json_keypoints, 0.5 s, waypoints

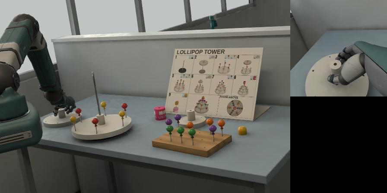R 318 658 49, -27 65 -71, 92 38 0, 45, tips 15 17 125, 21 76 125, 4 76 125. Base. Camera 30 -1349 598, 32 91 -26, 92 -36 -13
{"arm": {"points": [350.1, 579.9, 133.9, 287.9, 645.7, 48.7, 347.5, 670.4, 48.7], "thumb": [15.0, 16.9, 124.7], "index": [21.0, 76.5, 125.4], "middle": [4.1, 76.4, 125.3]}, "base": [0.0, 0.0, 0.000]}

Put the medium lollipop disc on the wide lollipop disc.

{"arm": {"points": [350.0, 580.3, 133.8, 296.9, 649.6, 48.4, 338.6, 666.9, 48.5], "thumb": [15.1, 27.4, 124.7], "index": [20.9, 66.5, 125.4], "middle": [4.1, 66.4, 125.3]}, "base": [-0.1, 0.0, 0.000]}
